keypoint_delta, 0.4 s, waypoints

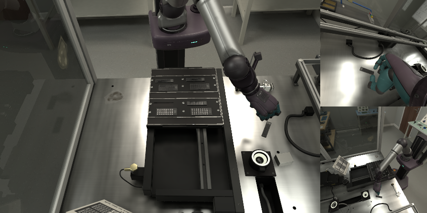R 324 765 577, 10 98 15, 80 1 -60, 10, tips 17 29 106, 18 65 108, 7 43 74, -10 40 66, -21 39 60. Base. Camera 1706, -4 78 63, 100 6 0

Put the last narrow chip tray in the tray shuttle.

R536567484489502497501501500t500500500i500500500m500500500r500500500l501500500 B500500500
